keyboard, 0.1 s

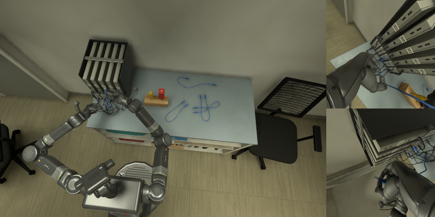R -368 996 501, -89 -45 10, -29 71 64, 1, tips 20 35 106, 18 57 108, 6 45 63, -10 43 56, -22 42 51. L -433 1152 460, 79 44 43, 62 -56 -55, 18, tips 17 -24 107, 17 -70 108, 6 -44 74, -10 -40 66, -21 -39 60. Base. Camera 1354, 1 93 36, 100 -1 0

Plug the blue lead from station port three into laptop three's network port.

R> x1 L> d2 r17 i1 e1 l7
